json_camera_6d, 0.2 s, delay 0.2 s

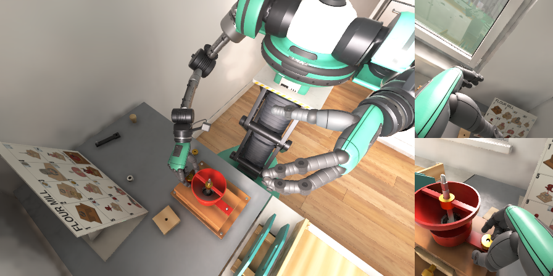R -53 142 715, 36 76 55, -52 65 -56, 23, tips 15 20 124, 15 73 125, 6 43 74, -10 40 66, -22 39 59. L 100 3 295, -92 -3 39, 26 -81 52, 96, tips 15 12 123, 21 -106 124, 4 -106 125, -13 -107 122, -28 -104 102. Base. Camera 775, 5 -57 -82
{"right": {"position": [-0.053, 0.142, 0.715], "rotation": [0.776, 0.079, -0.626, -0.516, 0.650, -0.558], "gripper": 0.023, "thumb": [0.015, 0.020, 0.124], "index": [0.015, 0.073, 0.125], "middle": [0.006, 0.043, 0.074], "ring": [-0.010, 0.040, 0.066], "little": [-0.022, 0.039, 0.059]}, "left": {"position": [0.100, 0.003, 0.295], "rotation": [-0.302, -0.582, -0.755, 0.255, -0.812, 0.524], "gripper": 0.096, "thumb": [0.015, 0.012, 0.123], "index": [0.021, -0.106, 0.124], "middle": [0.004, -0.106, 0.125], "ring": [-0.013, -0.107, 0.122], "little": [-0.028, -0.104, 0.102]}, "base": [0.000, 0.000, 0.000]}

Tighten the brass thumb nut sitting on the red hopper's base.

{"right": {"position": [-0.059, 0.140, 0.715], "rotation": [0.848, -0.113, -0.518, -0.253, 0.772, -0.583], "gripper": 0.023, "thumb": [0.015, 0.021, 0.124], "index": [0.015, 0.074, 0.125], "middle": [0.006, 0.043, 0.074], "ring": [-0.010, 0.040, 0.066], "little": [-0.021, 0.039, 0.059]}, "left": {"position": [0.099, 0.003, 0.295], "rotation": [-0.303, -0.582, -0.755, 0.256, -0.812, 0.524], "gripper": 0.096, "thumb": [0.015, 0.012, 0.123], "index": [0.021, -0.106, 0.124], "middle": [0.004, -0.106, 0.125], "ring": [-0.013, -0.107, 0.122], "little": [-0.028, -0.104, 0.102]}, "base": [0.000, 0.000, 0.000]}
